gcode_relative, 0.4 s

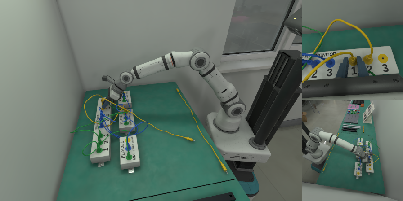R 822 119 867, 64 18 -74, 27 -96 0, 21. Base. Camera 471 822 1424, 9 -81 -59, -99 -10 -1

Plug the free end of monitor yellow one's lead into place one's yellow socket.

G91 G1 X-32.1 Y-8.4 Z48.4 A0.2 B3.4 C-0.7 S20.5
